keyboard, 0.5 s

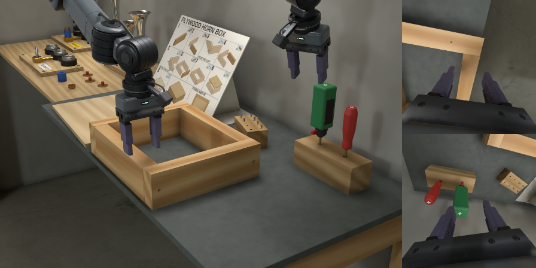R 251 355 1173, 18 95 24, -81 1 58, 58. L -134 485 1063, 0 100 0, -84 0 -54, 58. Base. Camera 612, 0 40 92, 100 0 0

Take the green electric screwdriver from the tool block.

R> d26 f8 w4 i2 e20 l1
